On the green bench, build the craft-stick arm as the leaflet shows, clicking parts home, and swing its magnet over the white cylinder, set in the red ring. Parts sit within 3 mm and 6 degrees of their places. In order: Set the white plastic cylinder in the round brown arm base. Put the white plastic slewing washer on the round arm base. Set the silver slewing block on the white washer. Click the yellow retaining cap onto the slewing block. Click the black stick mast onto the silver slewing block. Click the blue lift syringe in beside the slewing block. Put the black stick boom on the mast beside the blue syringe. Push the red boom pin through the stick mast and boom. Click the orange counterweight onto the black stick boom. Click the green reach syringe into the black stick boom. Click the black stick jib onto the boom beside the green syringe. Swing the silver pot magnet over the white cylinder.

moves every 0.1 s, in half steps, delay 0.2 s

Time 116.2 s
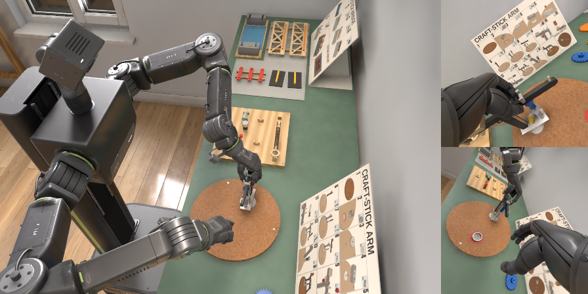C551 R486704341500600500570500571047t513510604i520569606m505569605r491534555l482533550e402658295 L509719395497598482403502525008t513472605i520452606m506452606r491464547l482465542e481662483

Lt500508499r500501503l500501503
Lr500501506l501502504
Ll500501505
Lr500501504
L499498502r500500502
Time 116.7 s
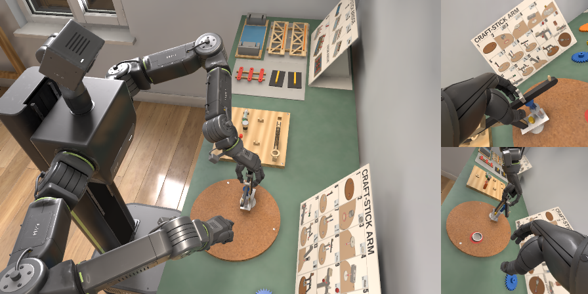C551 R486704341500600500570500571047t513510604i520569606m505569605r491534555l482533550e402658295 L509719395497598482403502525027t513481604i520441606m506441606r491466552l482467546e481662483

L499486502
L499472502
L498454503l501500501e492470502
L500442504
L500444504
